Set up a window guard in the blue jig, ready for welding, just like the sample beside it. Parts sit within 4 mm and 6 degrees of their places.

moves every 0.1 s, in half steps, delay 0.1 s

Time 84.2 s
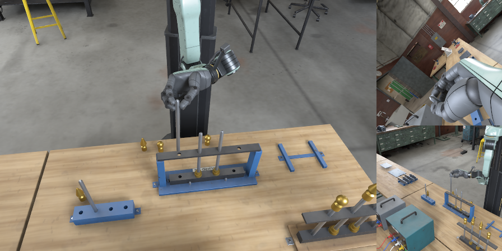C546 R495621389483510402402500517007t519543648i531569649m508570650r486551567e506670503

hold
Rt503509498i499495499
R500500500
R501508498501500498500
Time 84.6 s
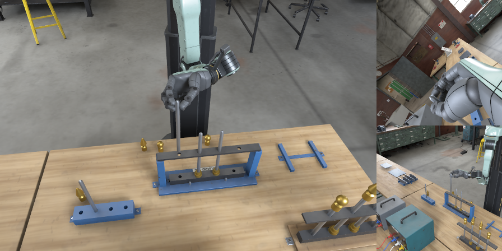C546 R495622389483510402402500517007t520543648i531569650m508569650r486551567e506670503

R501514498
R500518500
R499518502
R499516502
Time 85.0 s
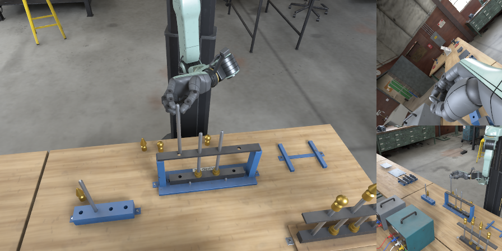C546 R495626389483510402402501517007t520543649i531569650m508569649r486551567e505671505

R500516500
hold
R500502500
hold
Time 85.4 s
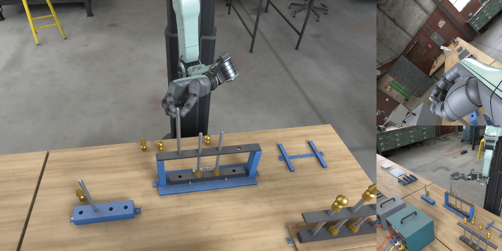C546 R495628388483510402402501517007t520543649i531569650m508569649r486551567e505671506

hold
R499524502
R500550500
R500570500
R502580501
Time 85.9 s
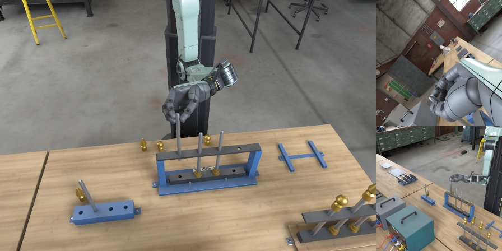C546 R495637388483510402402501517007t520543649i531569650m508569650r486551567e503671511

R502586501501500498500
R500582500
R500566500
R499546502
